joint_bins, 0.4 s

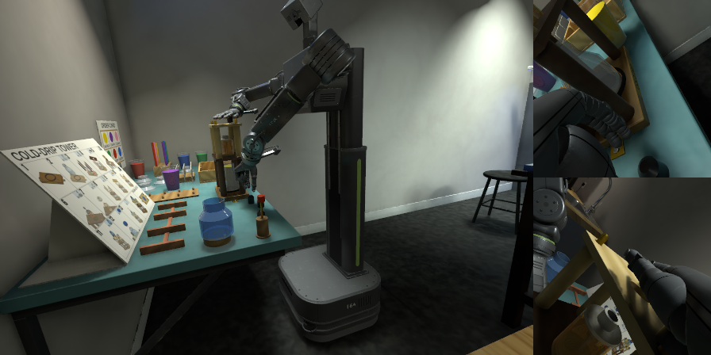R joints 80 53 -100 134 20 -31 60, 419 -11 995, 27 37 -89, 49 75 45, 25, tips 47 88 62, 23 121 81, 4 129 86, -15 122 82, -33 103 71. L joints 81 59 -124 108 102 -20 -45, 401 186 800, 0 -1 -100, -25 97 -1, 38, tips 12 -14 104, 19 -64 105, 6 -65 105, -9 -34 55, -18 -33 50. Torso joints 743. Base. Camera 569 1002 1032, -27 -93 -24, -95 29 -7

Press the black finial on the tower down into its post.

124 127 128 126 125 129 128 79 128 128 128 128 128 128 128 128 128 128 128 128 128 128 128 128 128 128 128 128 128 128 122 128 128 128 128 128 128 128 128 128 128 128 128 128 128 128 128 128 128 128
